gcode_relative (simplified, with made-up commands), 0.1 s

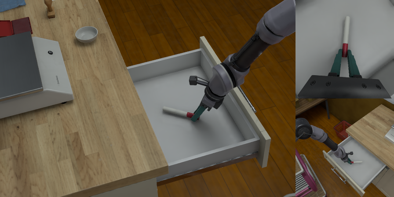R 398 605 778, 23 38 -90, 85 -52 0, 17. Camera -764 856 2034, 71 -6 -70, -15 -99 -7

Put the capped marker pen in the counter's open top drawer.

G91 G1 X0.0 Y0.0 Z0.0 A0.0 B0.0 C0.0 S37.9
